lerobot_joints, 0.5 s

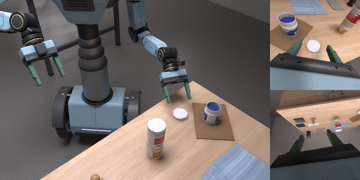R joints 80 34 -84 115 -128 60 -142, 491 -12 284, 54 46 -71, -73 67 -11, 78. L joints -22 0 33 122 -157 47 -13, 342 458 75, 79 27 -55, 33 -94 0, 84. Torso joints 183. Camera 1142 336 838, -74 -6 -67, -8 100 -1
{"right_j1.pos": 80.4, "right_j2.pos": 34.2, "right_j3.pos": -84.4, "right_j4.pos": 115.0, "right_j5.pos": -128.4, "right_j6.pos": 60.0, "right_j7.pos": -142.1, "right_grip.pos": 71, "left_j1.pos": -22.3, "left_j2.pos": -0.3, "left_j3.pos": 33.2, "left_j4.pos": 121.9, "left_j5.pos": -157.1, "left_j6.pos": 47.0, "left_j7.pos": -12.5, "left_grip.pos": 76, "t1.pos": 183.1}

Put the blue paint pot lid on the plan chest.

{"right_j1.pos": 80.4, "right_j2.pos": 34.2, "right_j3.pos": -84.4, "right_j4.pos": 115.0, "right_j5.pos": -128.4, "right_j6.pos": 60.0, "right_j7.pos": -142.1, "right_grip.pos": 71, "left_j1.pos": -28.1, "left_j2.pos": -1.9, "left_j3.pos": 35.8, "left_j4.pos": 133.5, "left_j5.pos": -155.1, "left_j6.pos": 52.8, "left_j7.pos": -10.7, "left_grip.pos": 76, "t1.pos": 183.1}
